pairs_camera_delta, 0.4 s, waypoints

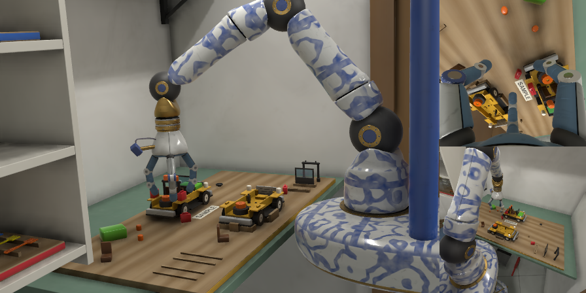R -114 107 1355, 6 98 17, -11 -16 98, 81, tips 0 -49 147, 42 24 146, -42 24 146. Base. Camera 471, -6 -98 -20

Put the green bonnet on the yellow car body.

position x=-123 y=+36 z=-55 rotation rx=+0.2 ry=-16.9 rz=-3.6 grip=+1 thumb thumb_x=+0 thumb_y=+0 thumb_z=+0 index index_x=+0 index_y=+0 index_z=+0 middle middle_x=+0 middle_y=+0 middle_z=+0 | base forward=+0 left=+0 turn_left=+0.0
